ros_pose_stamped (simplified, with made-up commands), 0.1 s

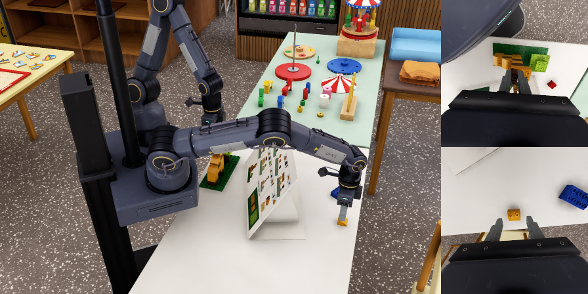R 594 -394 52, -1 1 -100, 65 76 0, 52. L 278 15 181, 1 1 -100, 64 77 1, 15. Base. Camera -112 -1301 1118, 24 78 -58, 94 -33 -5
right_pose: {position: {x: 0.5936, y: -0.3936, z: 0.0524}, orientation: {x: -0.344, y: -0.939, z: -0.002, w: 0.005}}
right_gripper: {position: 0.0516}
left_pose: {position: {x: 0.2777, y: 0.0149, z: 0.1812}, orientation: {x: 0.340, y: 0.941, z: 0.004, w: 0.002}}
left_gripper: {position: 0.0146}
base: {forward: 0.0000, left: 0.0000, turn_left: 0.000}

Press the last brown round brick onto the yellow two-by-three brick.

right_pose: {position: {x: 0.5934, y: -0.3935, z: 0.0529}, orientation: {x: -0.344, y: -0.939, z: -0.002, w: 0.005}}
left_pose: {position: {x: 0.2777, y: 0.0150, z: 0.1817}, orientation: {x: 0.340, y: 0.941, z: 0.004, w: 0.002}}
left_gripper: {position: 0.0256}
